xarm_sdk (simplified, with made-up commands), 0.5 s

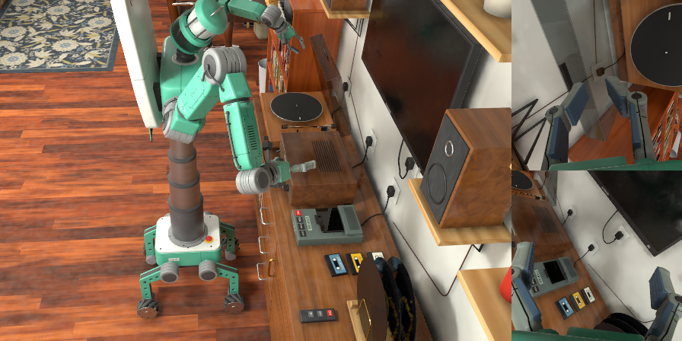R 384 -512 551, 70 67 -26, 71 -60 37, 116. L 556 415 456, 67 0 -74, -74 0 -67, 24. Base. Camera 105 -1687 1555, 10 75 -66, 99 -10 4
right.set_servo_cartesian([384.2, -512.0, 551.1, 125.2, -63.1, 101.4])
right.set_gripper_position(850)
left.set_servo_cartesian([556.1, 414.6, 455.8, -138.1, 0.0, -90.1])
left.set_gripper_position(176)
base.move(0.0, 0.0, 0.0)

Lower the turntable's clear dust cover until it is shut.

right.set_servo_cartesian([385.9, -511.7, 550.7, 125.3, -63.1, 101.3])
left.set_servo_cartesian([663.9, 442.5, 449.5, -146.6, 0.0, -90.2])
base.move(-0.2, 0.3, 0.0)
